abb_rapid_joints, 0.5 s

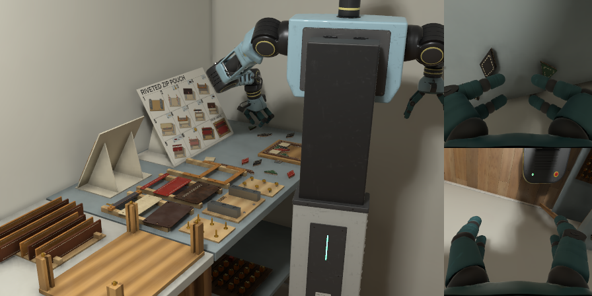R joints 29 86 -41 142 78 -86 -35, 305 -275 195, 0 0 -100, 0 100 0, 112, tips 19 -66 131, 19 66 131, -19 66 131, -19 -66 131. L joints 33 45 -39 71 -117 68 59, 540 345 29, 19 -18 -97, 64 77 -1, 34, tips 19 25 110, 19 -25 110, -19 -25 109, -19 24 109. Torso joints 841. Base. Camera -1571 -73 739, 90 25 -35, 27 -96 0
T_ROB_R: MoveAbsJ [29.1,85.7,-41.5,142.5,77.8,-85.6,-34.5], vmax, fine, tool0;
T_ROB_R: g_MoveTo 111.7;
T_ROB_R: Set_thumb [18.6,-65.9,131.1];
T_ROB_R: Set_index [18.6,65.8,131.2];
T_ROB_R: Set_middle [-18.6,65.8,131.2];
T_ROB_R: Set_ring [-18.6,-65.8,131.2];
T_ROB_L: MoveAbsJ [32.6,45.0,-39.1,70.6,-117.2,68.2,58.6], vmax, fine, tool0;
T_ROB_L: g_MoveTo 33.5;
T_ROB_L: Set_thumb [18.6,24.8,109.5];
T_ROB_L: Set_index [18.6,-24.9,109.6];
T_ROB_L: Set_middle [-18.6,-24.5,109.4];
T_ROB_L: Set_ring [-18.6,24.2,109.5];
Set_torso [841.3];
Set_base [0.0,0.0,0.0];

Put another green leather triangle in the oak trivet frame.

T_ROB_R: MoveAbsJ [29.1,85.8,-41.5,142.6,77.9,-85.5,-34.5], vmax, fine, tool0;
T_ROB_R: Set_thumb [18.6,-65.8,131.2];
T_ROB_R: Set_index [18.6,65.7,131.2];
T_ROB_R: Set_middle [-18.6,65.7,131.2];
T_ROB_R: Set_ring [-18.6,-65.7,131.2];
T_ROB_L: MoveAbsJ [41.8,37.4,-38.9,51.8,-122.3,65.4,66.5], vmax, fine, tool0;
T_ROB_L: g_MoveTo 34.1;
T_ROB_L: Set_thumb [18.5,24.8,108.9];
T_ROB_L: Set_index [18.6,-25.4,109.3];
T_ROB_L: Set_middle [-18.6,-24.7,109.5];
T_ROB_L: Set_ring [-18.6,24.4,109.6];
Set_base [0.1,-0.1,0.0];
